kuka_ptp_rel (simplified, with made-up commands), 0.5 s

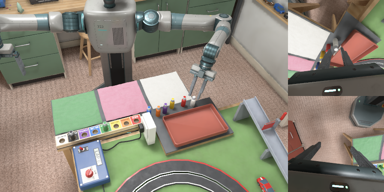R joints 123 77 -96 109 -73 113 -145, 449 -501 233, 0 0 -100, 0 100 0, 128. L joints 64 90 -57 120 95 -71 -5, 501 465 88, 34 -24 -91, 57 82 -1, 39. Torso joints 558. Camera 1424 136 1130, -66 4 -75, 4 100 1

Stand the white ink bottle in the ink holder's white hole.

L: PTP_REL {A1 -1.30, A2 0.30, A3 -0.95, A4 0.17, A5 -0.81, A6 2.20, A7 -0.31}
